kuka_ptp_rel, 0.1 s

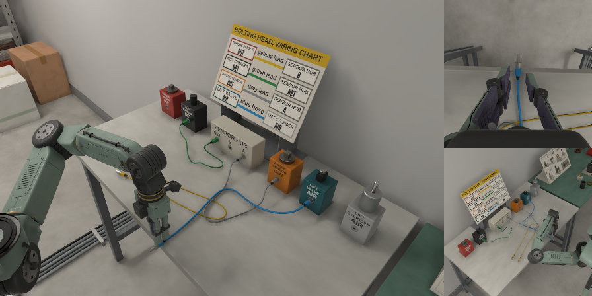R joints -47 102 68 127 -115 -99 99, 547 -114 61, -3 -1 -100, 7 100 -1, 26. Torso joints 578. Base. Camera 243 -618 801, 59 52 -62, 67 -75 1

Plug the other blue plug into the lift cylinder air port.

PTP_REL {A1 0.39, A2 -0.72, A3 1.73, A4 0.24, A5 1.61, A6 0.50, A7 0.13}
